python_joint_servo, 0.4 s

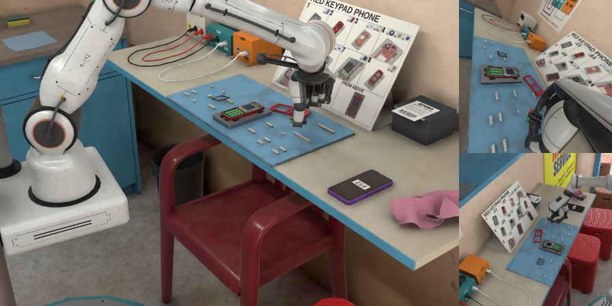R joints 22 27 87 18 75 -113, 656 -98 60, -5 1 -100, 60 80 -2, 14, tips 24 41 155, 24 92 157, 9 62 95, -14 59 84, -31 57 76. Torso joints 449. Base. Camera -131 -1332 791, 37 79 -49, 90 -44 -2
arm.servo_j([0.383, 0.474, 1.519, 0.321, 1.316, -1.967])
arm.gripper.move(0.014)
arm.move_thumb(0.024, 0.041, 0.155)
arm.move_index(0.024, 0.092, 0.157)
arm.move_middle(0.009, 0.062, 0.095)
arm.move_ring(-0.014, 0.059, 0.084)
arm.move_little(-0.031, 0.057, 0.076)
torso.move(0.449)
base.move(0.000, 0.000, 0.000)

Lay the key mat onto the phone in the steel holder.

arm.servo_j([0.333, 0.306, 1.759, 0.454, 0.979, -1.642])
arm.gripper.move(0.000)
arm.move_thumb(0.024, 0.044, 0.154)
arm.move_index(0.025, 0.089, 0.156)
arm.move_ring(-0.014, 0.059, 0.085)
arm.move_little(-0.030, 0.057, 0.076)
